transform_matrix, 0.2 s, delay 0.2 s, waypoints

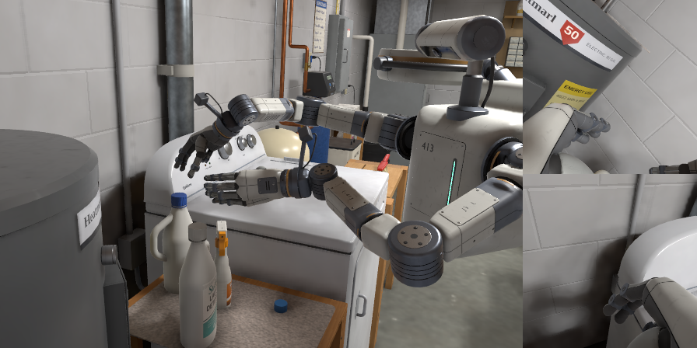R 547 -399 343, 50 8 -86, 12 -99 -2, 69, tips 15 4 124, 24 87 126, 6 87 125, -10 41 62, -22 39 56. L 481 -221 368, 24 -95 -20, -97 -25 1, 96, tips 15 12 123, 21 -104 125, 4 -107 126, -12 -107 122, -28 -103 103. Camera 776 693 664, -36 -89 -29, -93 37 3
right matrix: 0.856 0.124 0.503 0.547 0.099 -0.992 0.076 -0.399 0.508 -0.015 -0.861 0.343; gripper: 0.069; thumb: 0.015 0.004 0.124; index: 0.024 0.087 0.126; middle: 0.006 0.087 0.125; ring: -0.010 0.041 0.062; little: -0.022 0.039 0.056
left matrix: 0.056 -0.969 0.242 0.481 -0.194 -0.248 -0.949 -0.221 0.979 0.006 -0.202 0.368; gripper: 0.096; thumb: 0.015 0.012 0.123; index: 0.021 -0.104 0.125; middle: 0.004 -0.107 0.126; ring: -0.012 -0.107 0.122; little: -0.028 -0.103 0.103

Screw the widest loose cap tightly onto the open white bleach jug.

right matrix: 0.855 0.129 0.503 0.531 0.102 -0.992 0.080 -0.402 0.509 -0.017 -0.861 0.385; gripper: 0.066; thumb: 0.015 0.007 0.124; index: 0.024 0.086 0.125; ring: -0.010 0.040 0.065; little: -0.021 0.039 0.060
left matrix: 0.056 -0.969 0.242 0.481 -0.195 -0.249 -0.949 -0.221 0.979 0.006 -0.203 0.368; index: 0.021 -0.106 0.124; middle: 0.003 -0.106 0.126; ring: -0.013 -0.106 0.122; little: -0.028 -0.105 0.102
